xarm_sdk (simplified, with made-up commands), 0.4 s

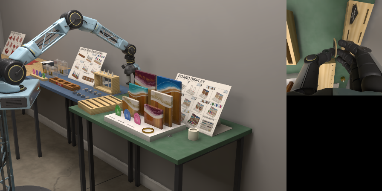R 792 492 105, 14 9 -99, 80 57 17, 0, tips 0 -8 175, 30 20 178, 0 14 177, -30 20 178. Base. Camera 595 -2060 812, 10 95 -29, 99 -10 0
arm.set_servo_cartesian([791.9, 491.5, 105.4, 170.3, 0.2, 125.2])
arm.set_gripper_position(0)
arm.move_thumb(0.0, -8.2, 174.7)
arm.move_index(30.3, 19.7, 178.1)
arm.move_middle(0.0, 13.6, 176.7)
arm.move_ring(-30.3, 19.7, 177.9)
base.move(0.0, 0.0, 0.0)

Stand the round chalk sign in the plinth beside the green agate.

arm.set_servo_cartesian([738.7, 403.1, 117.7, 170.8, 0.3, 125.2])
arm.move_thumb(0.0, 1.4, 170.0)
arm.move_index(30.3, 20.2, 178.1)
arm.move_middle(0.0, 0.6, 171.3)
arm.move_ring(-30.3, 19.2, 177.9)
